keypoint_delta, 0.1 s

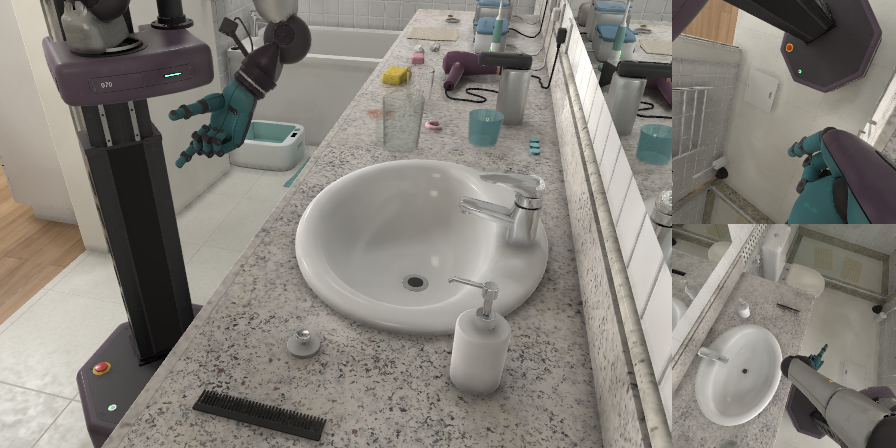R -253 361 823, -70 20 -68, -16 89 43, 72, tips 15 -12 123, 15 106 124, 6 44 75, -10 40 66, -22 39 60. Camera 1425, 0 54 84, 100 1 0

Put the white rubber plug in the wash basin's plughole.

R561525461419582617532569570t500500500i500500500m500500500r500500500l500501501
